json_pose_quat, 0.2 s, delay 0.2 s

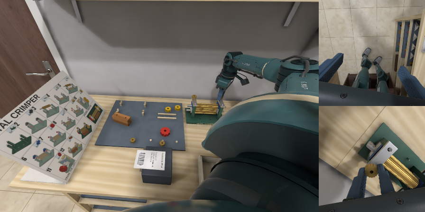R 329 -710 127, 0 0 -100, -15 99 0, 24. L 360 329 298, 0 0 -100, 49 -87 0, 110. Base. Head -42 41. Camera 92 -57 594, 56 -51 -66, -67 -74 0
{"right": {"position": [0.329, -0.710, 0.127], "rotation": [0.002, -0.073, 0.997, -0.001], "gripper": 0.024}, "left": {"position": [0.360, 0.329, 0.298], "rotation": [0.000, 0.968, 0.252, 0.002], "gripper": 0.110}, "base": [0.000, 0.000, 0.000], "head": [-0.733, 0.715]}

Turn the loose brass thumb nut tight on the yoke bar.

{"right": {"position": [0.329, -0.711, 0.127], "rotation": [0.002, 0.108, 0.994, 0.005], "gripper": 0.000}}
